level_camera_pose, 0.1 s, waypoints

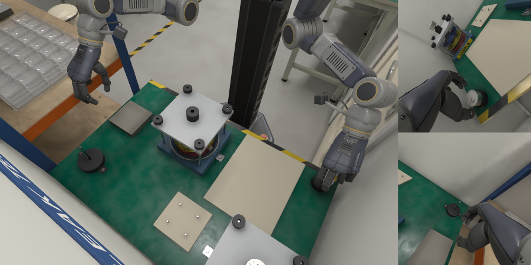R -295 518 471, 7 100 -5, -57 0 -82, 37, tips 15 21 124, 24 73 125, 6 73 125, -10 40 66, -22 39 60. L 344 617 260, 20 97 -14, 64 -2 77, 58, tips 15 -11 124, 24 -83 125, 6 -83 125, -10 -40 66, -22 -39 60. Base. Camera 691, -1 84 54, 100 2 0
R426630368507600495443500418037t500500500i500500500m500500500r500500500l500500500 L586654315520597486564498577058t500500500i500500500m500500500r500500500l500500500 B500500500

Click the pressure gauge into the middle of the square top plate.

R426630368507600495443500418038 L586655315519597486564498576058i500501500m500501500l501500499
